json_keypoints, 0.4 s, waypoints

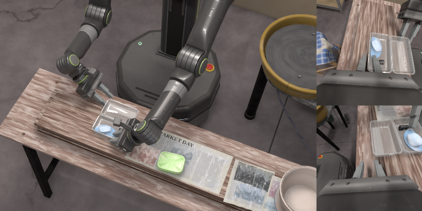R 506 -64 51, 0 71 -71, 100 0 0, 31. L 660 43 83, -6 -64 -76, -100 0 8, 17. Camera 1411 480 1679, -50 -18 -85, -39 92 3
{"right": {"points": [506.2, -148.7, 136.1, 481.0, -63.6, 51.4, 531.9, -63.8, 51.4]}, "left": {"points": [667.3, 120.1, 175.0, 641.5, 42.9, 84.9, 678.8, 43.0, 81.9]}}

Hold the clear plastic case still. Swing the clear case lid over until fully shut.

{"right": {"points": [506.3, -140.1, 135.9, 481.2, -55.1, 51.0, 532.1, -55.3, 51.0]}, "left": {"points": [667.3, 120.2, 174.9, 641.5, 43.0, 84.9, 678.8, 43.1, 81.8]}}
